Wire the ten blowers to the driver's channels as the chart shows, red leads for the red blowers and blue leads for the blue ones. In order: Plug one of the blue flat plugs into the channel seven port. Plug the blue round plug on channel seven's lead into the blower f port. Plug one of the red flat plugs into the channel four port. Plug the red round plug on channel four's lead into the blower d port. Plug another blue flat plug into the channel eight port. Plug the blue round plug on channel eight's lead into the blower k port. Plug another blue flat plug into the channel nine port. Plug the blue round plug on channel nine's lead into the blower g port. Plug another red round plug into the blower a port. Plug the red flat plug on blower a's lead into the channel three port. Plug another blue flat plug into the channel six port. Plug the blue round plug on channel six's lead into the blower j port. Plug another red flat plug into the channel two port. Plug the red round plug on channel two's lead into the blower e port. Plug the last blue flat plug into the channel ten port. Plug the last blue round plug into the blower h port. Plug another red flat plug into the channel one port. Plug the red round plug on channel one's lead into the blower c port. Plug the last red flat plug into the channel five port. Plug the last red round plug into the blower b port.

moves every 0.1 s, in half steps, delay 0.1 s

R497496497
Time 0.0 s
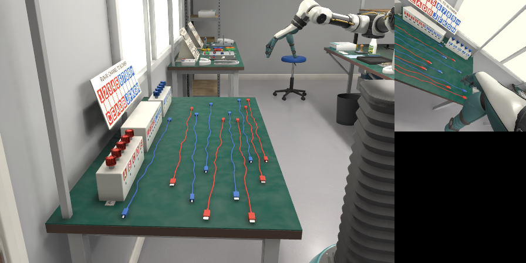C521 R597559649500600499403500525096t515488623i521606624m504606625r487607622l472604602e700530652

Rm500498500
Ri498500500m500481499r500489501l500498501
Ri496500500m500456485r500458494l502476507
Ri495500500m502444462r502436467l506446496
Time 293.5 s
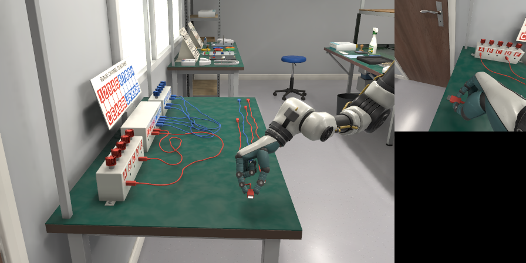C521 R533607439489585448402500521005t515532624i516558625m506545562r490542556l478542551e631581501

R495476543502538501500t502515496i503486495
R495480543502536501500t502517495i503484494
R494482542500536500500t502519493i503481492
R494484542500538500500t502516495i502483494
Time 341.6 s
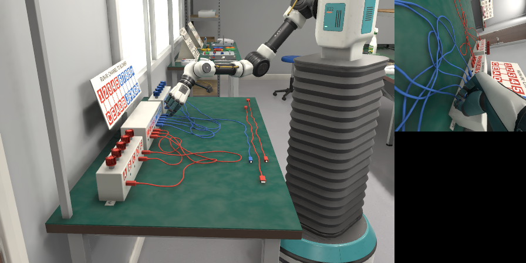C521 R473615612443582503494500400000t515538625i517553626m506544574r490540566l479540559e573571664

Rt500505500
Rt500507499
Rt500505498
Rt500508497i501492498m500500497r500500497l500500498
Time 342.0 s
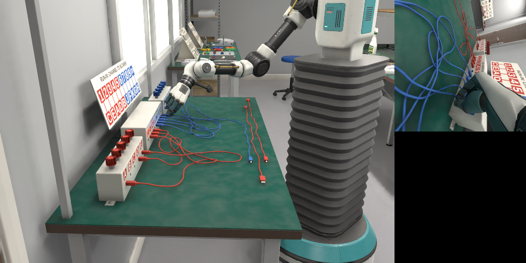C521 R473615612443582503494500400000t515539626i517553626m506544574r490540566l479540559e573571664

Rt500506497i501494498
Rt500507498m500500497r500500497l500500497
Rm500500497r500500497
Rr500501498l500501498
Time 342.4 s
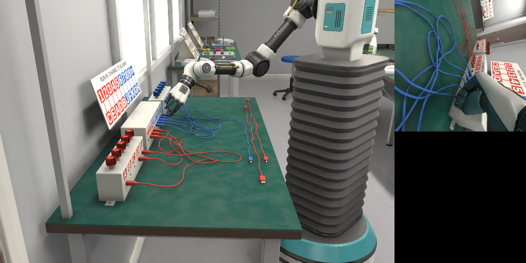C521 R473615612443582503494500400000t515539625i517552626m506544571r490540563l479540557e573571664

Rm500500498r500501498
hold
R502496501t500508498i501492498m500500499l501500499
R499494502t500509497m500500498r500501499
R493494502r500501498l500500498
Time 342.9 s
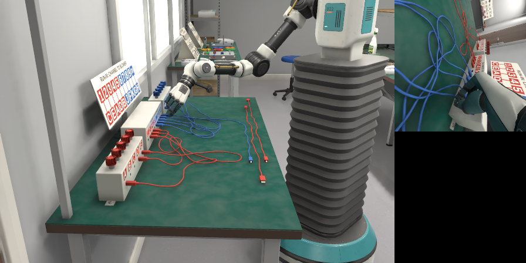C521 R473616612444582503494500400000t515539625i517552626m506544568r490541561l479540555e573571664

R489494504t500510497i501491497m500500498
R485494506t500512496i501490496m500501498r499501498l500501498
R479494506t500512496i502489496m500501497r499501498l500501498
R476492506t500513495i502487495r500501498
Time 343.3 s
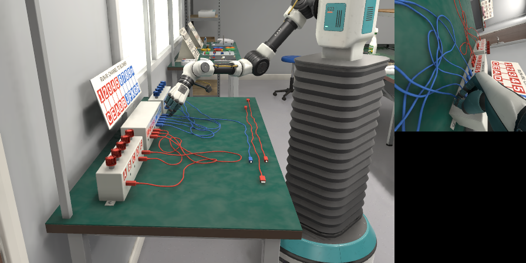C521 R472616612445583503494500400000t517540625i517552626m506545566r490542558l478541553e572570663

Rt499515494i502486494m500500498
Rt499516494i502484494r500500499
Rt499516494l500500499
R485492506
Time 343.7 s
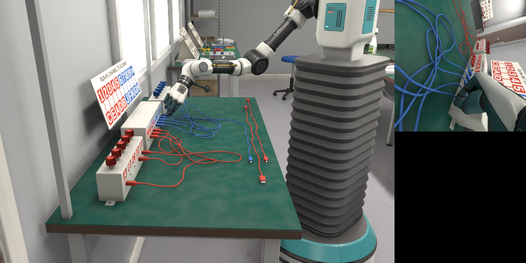C521 R471616612445583502495500400000t518540625i517551626m506545563r490543557l478542552e571569663

R483492504t499518493i503483493
R479488506t498519492i502482492
R478486508r500501499
hold
